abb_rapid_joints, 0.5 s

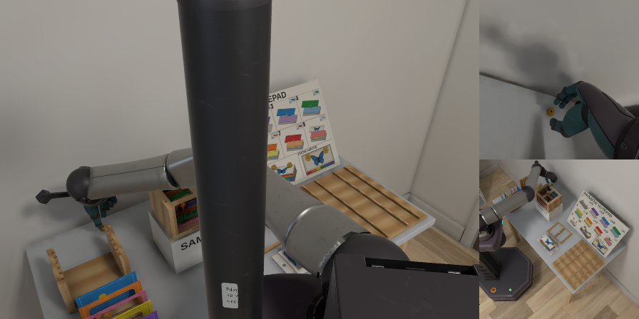R joints -39 94 69 45 64 -60 -101, 473 607 49, 0 0 -100, 94 35 0, 29, tips 15 25 124, 24 68 125, 6 69 125, -10 41 65, -22 39 59. Torso joints 735. Base. Camera -286 121 811, 81 10 -57, 12 -99 -1
MoveAbsJ [-39.3,94.0,68.5,45.2,64.0,-59.7,-100.6], vmax, fine, tool0;
g_MoveTo 28.6;
Set_thumb [14.9,25.0,123.9];
Set_index [24.0,68.5,125.2];
Set_middle [6.2,68.7,125.5];
Set_ring [-9.9,40.7,65.3];
Set_little [-21.7,39.4,59.2];
Set_torso [735.1];
Set_base [0.0,0.0,0.0];

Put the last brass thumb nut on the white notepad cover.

MoveAbsJ [-40.2,95.5,68.2,42.6,64.0,-58.2,-101.4], vmax, fine, tool0;
g_MoveTo 28.1;
Set_thumb [14.7,24.8,123.9];
Set_index [23.9,68.4,124.8];
Set_middle [6.3,68.2,124.6];
Set_ring [-9.9,40.7,64.9];
Set_little [-21.5,39.0,58.4];
